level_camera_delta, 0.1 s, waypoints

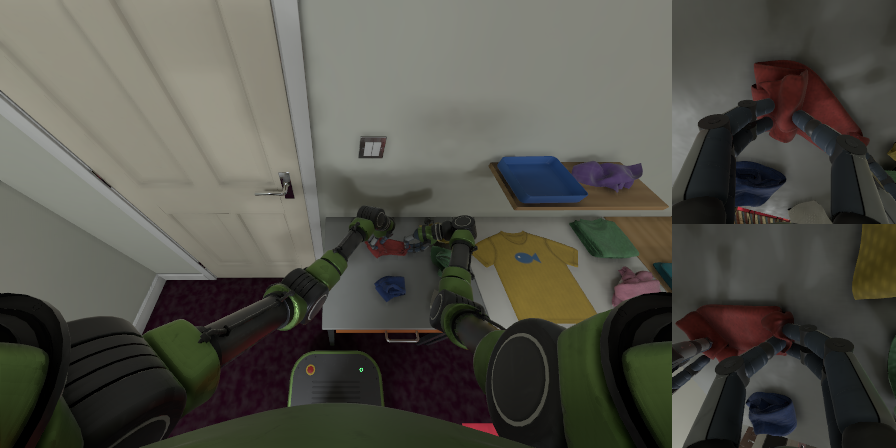R 309 840 466, -33 94 8, 91 34 -22, 0, tips 0 -5 145, 12 7 146, -12 7 146. L 180 823 476, 1 100 0, 90 0 44, 20, tips 0 18 145, 12 -19 146, -12 -19 146. Base. Head 0 55. Camera 1668, 0 82 57, 100 0 0

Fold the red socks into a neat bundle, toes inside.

R500500500501500500500t500529480i500477487m500475486 L489473496500499500501t500503500i500498500m500498500 B500501500 E499500
